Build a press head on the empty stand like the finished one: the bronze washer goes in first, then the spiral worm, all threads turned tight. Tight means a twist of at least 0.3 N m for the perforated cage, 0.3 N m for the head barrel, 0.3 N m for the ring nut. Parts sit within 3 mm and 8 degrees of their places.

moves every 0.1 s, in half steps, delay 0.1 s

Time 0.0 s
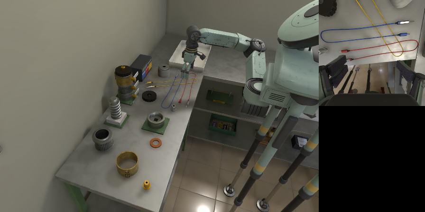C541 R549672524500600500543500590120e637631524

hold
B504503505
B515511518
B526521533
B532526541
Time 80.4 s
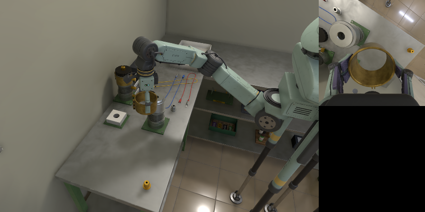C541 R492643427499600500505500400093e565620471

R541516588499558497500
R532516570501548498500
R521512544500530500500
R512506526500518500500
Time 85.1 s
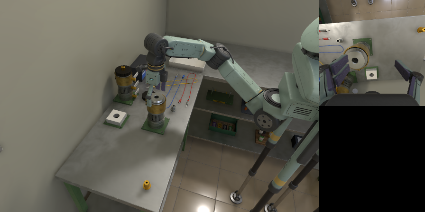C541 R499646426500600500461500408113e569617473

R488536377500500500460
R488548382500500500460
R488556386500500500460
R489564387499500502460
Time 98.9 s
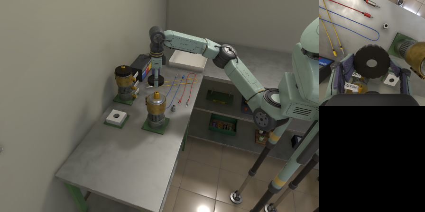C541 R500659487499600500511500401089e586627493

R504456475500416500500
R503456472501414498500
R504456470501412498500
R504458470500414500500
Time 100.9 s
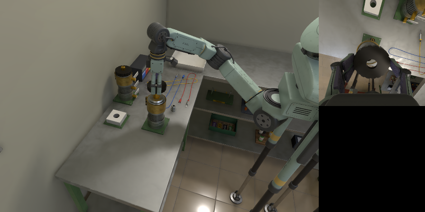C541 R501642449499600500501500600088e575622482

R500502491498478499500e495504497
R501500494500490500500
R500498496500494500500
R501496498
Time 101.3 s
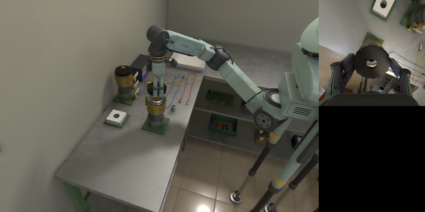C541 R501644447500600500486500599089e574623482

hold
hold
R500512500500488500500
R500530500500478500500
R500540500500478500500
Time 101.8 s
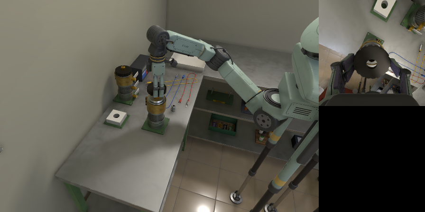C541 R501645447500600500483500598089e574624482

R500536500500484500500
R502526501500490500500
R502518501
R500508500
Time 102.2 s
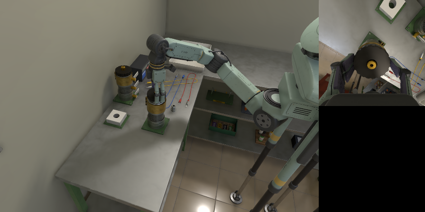C541 R501653447500600500470500595089e574630486

R500504500
hold
hold
R501500498500528500500
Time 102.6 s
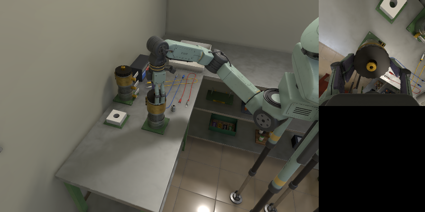C541 R501654447500600500470500595089e574630486

R501500498500562500500
R501500498500592500500
R502500501500610500500
R502500501500622500500
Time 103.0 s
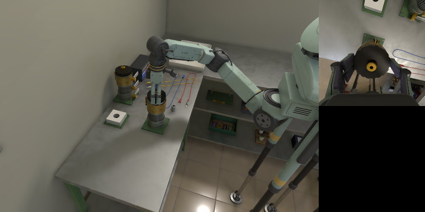C541 R501654447500600500528500596089e576627486

R502500501500620500500
R502500501500620500500
R503500499500624500500
R503500499500622500500
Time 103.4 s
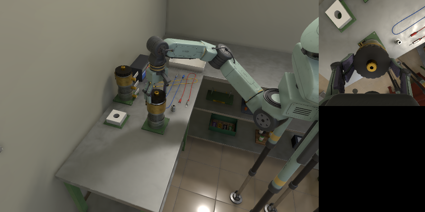C541 R501654447500600500591500541089e578622485

R502500501500624500500
R502500501500620500500e508484497
R502500501500620500500
R502500501500620500500e499502502
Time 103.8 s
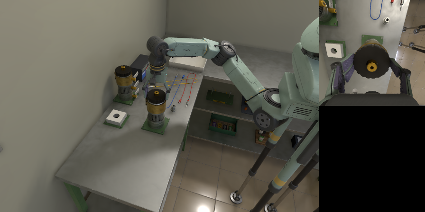C541 R501654447500600500590500456089e580617484

R502500501500622500500
R503500499500622500500e496508503
R503500499501622498500
R503500499501622498500e497504501
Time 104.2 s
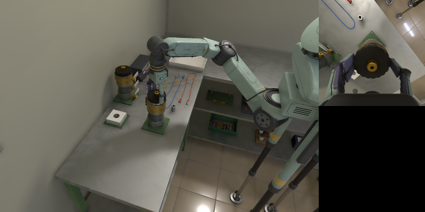C541 R501654447499600500534500406089e580618484

R503500499501622498500
R503500499500620500500e497504501
R503500499500622500500e500502500
R503500499501622498500e495510502
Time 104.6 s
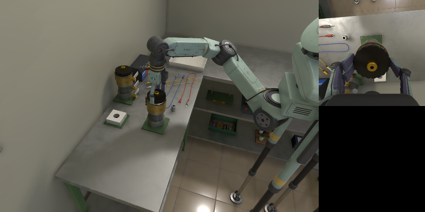C541 R501655447499600500441500419089e580618484

R503500499499622497500e498500499
R503500499498622499500e500498500
R503500499500622500500e500498500
R503498499500620500500e500502500
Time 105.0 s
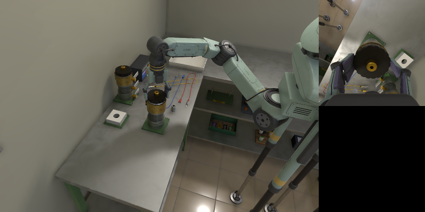C541 R501655447500600500401500483089e580617484

R503498499500616500500e497504501
R501498498500596500500
R501498498500570500500
R503498499500538500500
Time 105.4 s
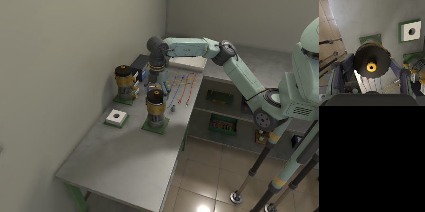C541 R501655447500600500419500558089e581617483

R502502501500518500511
hold
hold
hold
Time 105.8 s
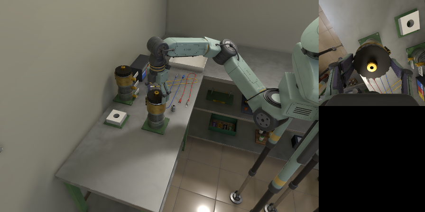C541 R501655447500600500424500565096e581616483

hold
hold
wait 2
R499500497500474500500
R499500497500444500500
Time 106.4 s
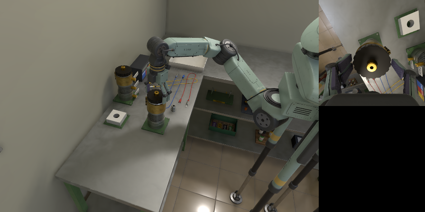C541 R501655447500600500420500560100e581616483

R500500500500414500500
R502500501500396500500
R500500500500388500500
R500500500501386498500
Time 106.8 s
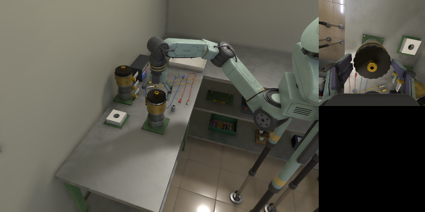C541 R501655447500600500400500494100e579621485

R500500500500388500500
R500500500500386500500e485528504
R500500500500386500500
R500500500500386500500e496506500
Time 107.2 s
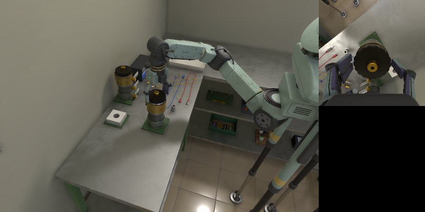C541 R501655447500600500436500423100e576627486

R500498500500388500500
R502498501500388500500e498500499
R500500500500386500500e503494499
R500500500500388500500
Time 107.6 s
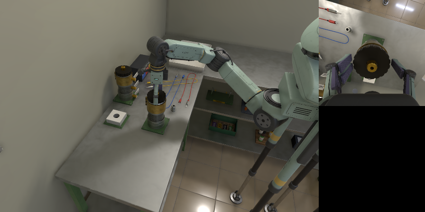C541 R501655447500600500502500400100e576627486

R500498500500386500500e496506500
R500502500500388500500e501494498
R500502500500404500500
R500500500500422500500
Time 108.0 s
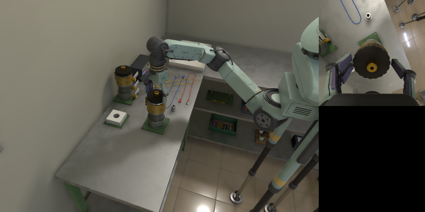C541 R501655447500600500578500437100e576626486

R500500500500452500500
R500500500500476500460
R500500500500490500460
R500500500500496500460
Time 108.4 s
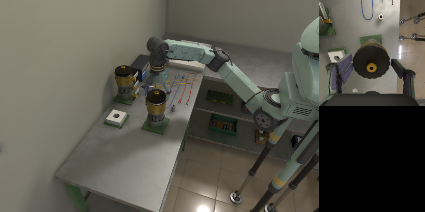C541 R501655447500600500590500457093e575628486

R500500500500500500460
R501500498500500500460
R501500498500500500490
R501500498500500500490
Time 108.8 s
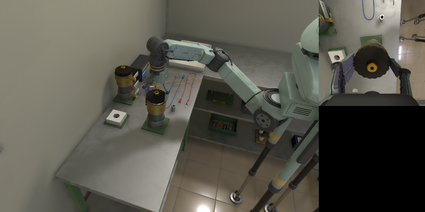C541 R501655447500600500591500458088e575628486

R501500498500500500490
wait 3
R501500498500528500500
R501500498500560500500
R501500498500590500500
R501500498500606500500
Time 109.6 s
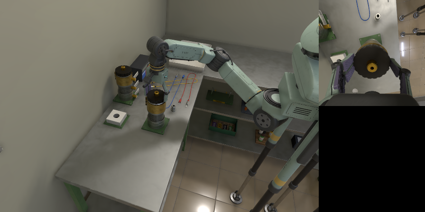C541 R501655447500600500575500434088e577625485

R501500498500614500500
R501500498500618500500
R501500498500618500500
R501500498500618500500
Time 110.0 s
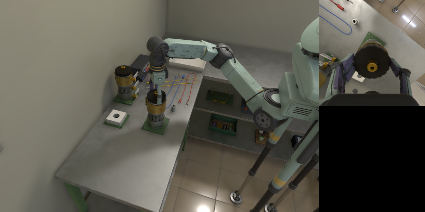C541 R501655447500600500504500400088e579620484

R500500500500616500500e506486496
R500500500500614500500e503496499
R500500500500616500500e499504502
R502500501500618500500e499502502
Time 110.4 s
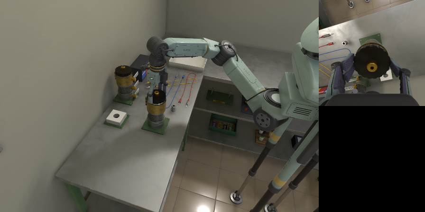C541 R501655447500600500429500430088e580618484

R502500501500620500500e502498501
R502500501500618500500e502500501
R502500501500616500500
R502500501500612500500
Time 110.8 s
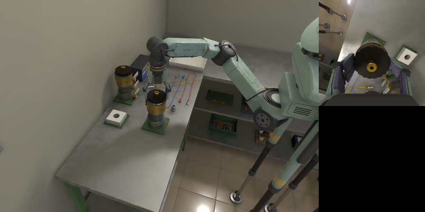C541 R501655447500600500400500507088e581617483

R502500501500592500500e510480494
R502500501500566500500e502498501
R502500501500538500500e497510505
R502500501500518500512e495514506
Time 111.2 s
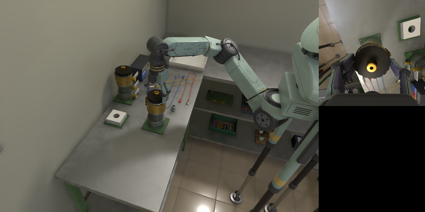C541 R501655447500600500422500562088e581615483

hold
hold
hold
hold
